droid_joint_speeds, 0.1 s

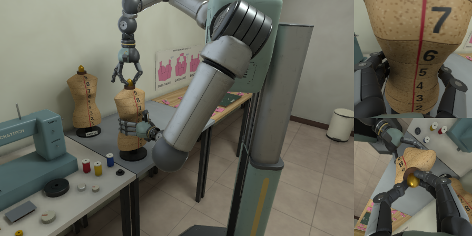R joints 119 40 -117 122 -73 15 160, 451 -193 381, -1 0 -100, 99 15 -1, 17, tips 0 -17 144, 23 11 145, 0 18 147, -23 77 145. L joints 27 13 -104 84 54 -8 123, 443 -180 186, 74 -67 -4, -67 -74 0, 100, tips 0 62 145, 23 -60 147, 0 -55 148, -23 -60 147. Torso joints 861. Base. Camera 183 822 674, 4 -91 -41, -100 -7 5

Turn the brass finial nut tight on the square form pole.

[0.00, 0.00, 0.00, 0.00, 0.00, 0.00, 0.00, 0.97, 0.000, -0.140, 0.080, 0.000, 0.090, 0.040, 0.000, 0.150, 0.070, 0.000, 0.000, 0.000, 0.00, 0.00, 0.00, 0.00, 0.00, 0.00, 0.00, 0.32, 0.000, 0.000, 0.000, 0.000, 0.000, 0.000, 0.000, 0.000, 0.000, 0.000, 0.000, 0.000, 0.000, 0.000, 0.000, 0.00]
